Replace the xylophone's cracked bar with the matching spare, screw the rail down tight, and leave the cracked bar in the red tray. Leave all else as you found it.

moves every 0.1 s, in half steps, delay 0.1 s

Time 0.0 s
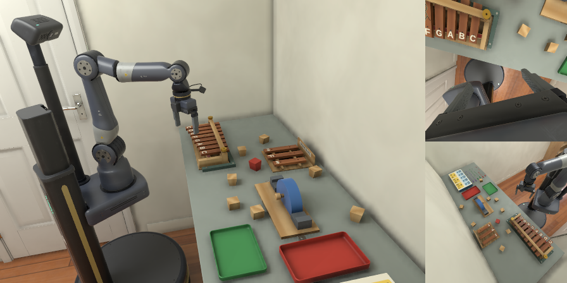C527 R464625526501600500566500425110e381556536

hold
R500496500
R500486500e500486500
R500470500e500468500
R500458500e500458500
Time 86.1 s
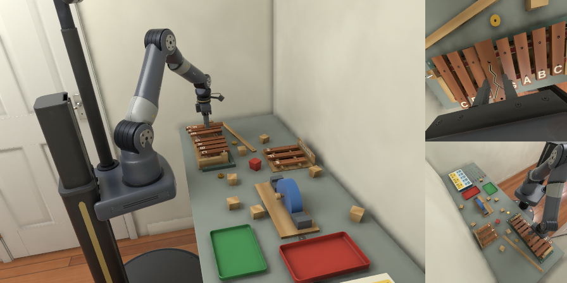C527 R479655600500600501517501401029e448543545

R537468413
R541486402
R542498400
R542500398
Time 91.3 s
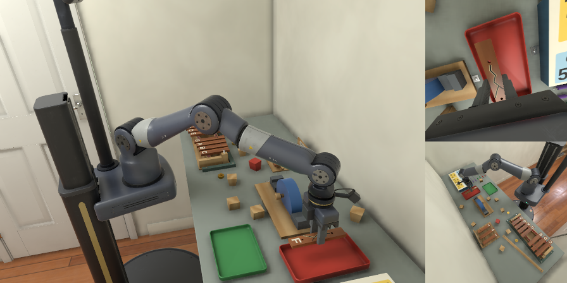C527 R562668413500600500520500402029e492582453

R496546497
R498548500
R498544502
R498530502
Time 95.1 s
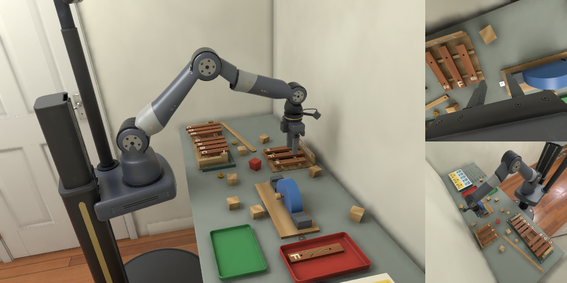C527 R566650516500600500515500401045e490557504

R504504608
R504514606
R503530600
R503548588500502498500
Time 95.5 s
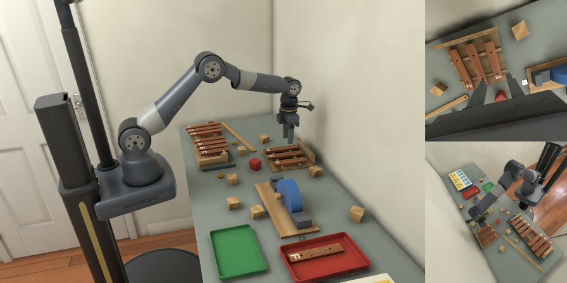C527 R567652540499600500514500401045e492563516

R501566565
R500576545
R500568522
R499550508
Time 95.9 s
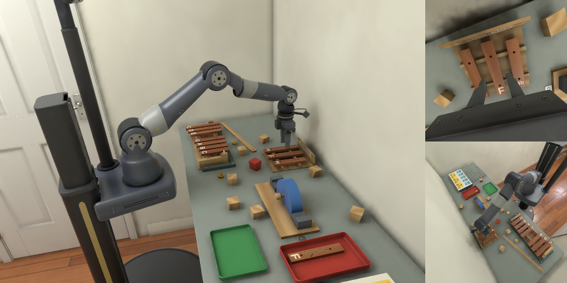C527 R568668553500600499513500401045e495573525

R498528500
R498510498
hold
hold
hold
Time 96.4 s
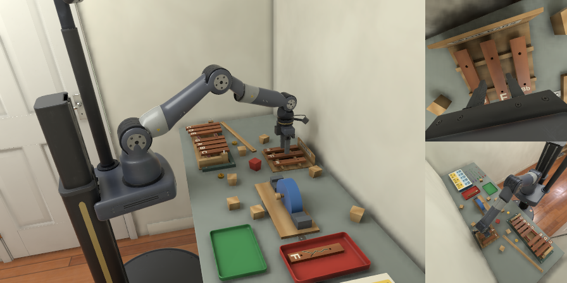C527 R568673554500600500513500401045e497577526

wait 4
R498500498
R499500496
hold
hold
hold
R499508496500502500500
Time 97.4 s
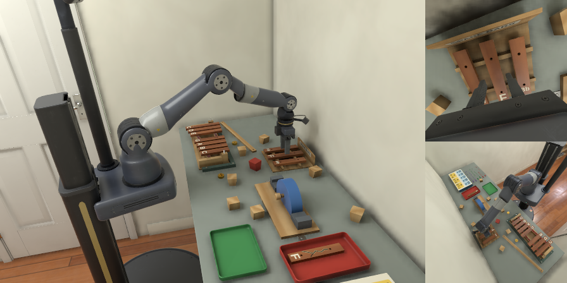C527 R568673553500600500513500401045e497577526

R499516494
R499520494500502500500
R496520497
R498516500
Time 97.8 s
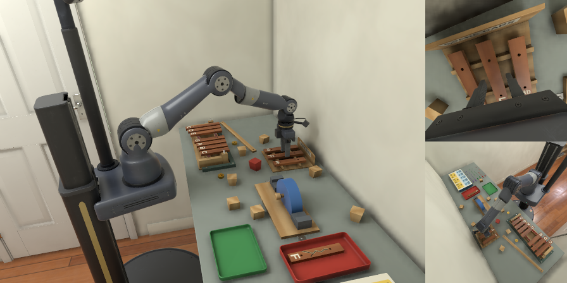C527 R568677552500600500512500401045e498578525

R498510500
R498504498
R498502498
hold
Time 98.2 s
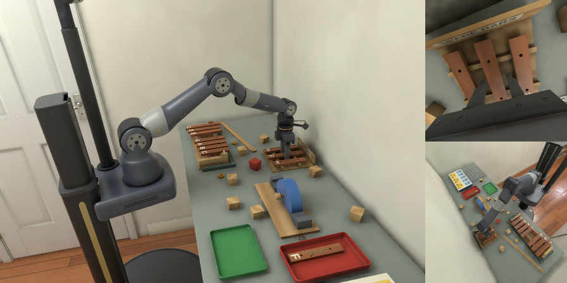C527 R568679552500600500512500401045e498580526

R498500500500500500476
R498498500
hold
hold
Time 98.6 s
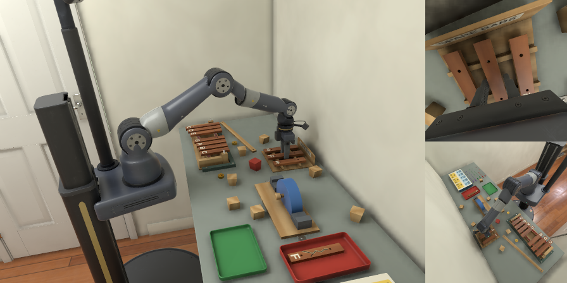C527 R568679552500600500512500401031e498580526

hold
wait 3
R500492498
R500484498
R498474498
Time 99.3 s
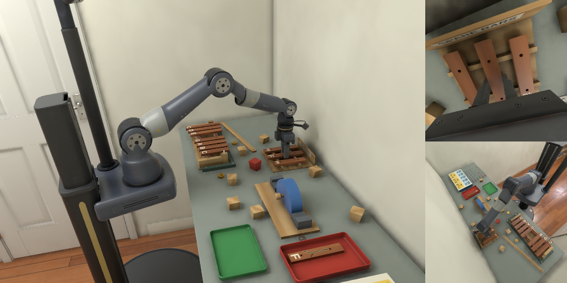C527 R568679552500600500512500401029e498580526

R496464499
R489448504
R478438512
R453444526
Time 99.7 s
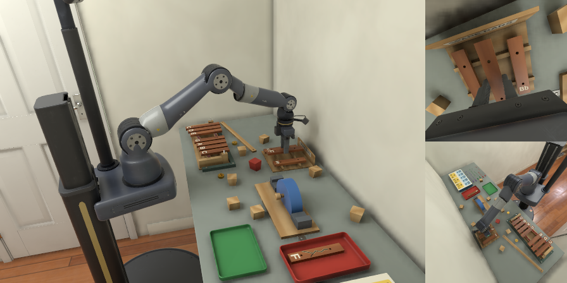C527 R567671553500600500512500401029e496575525

R426460540
R410480549500498500500
R406492551
R404498552
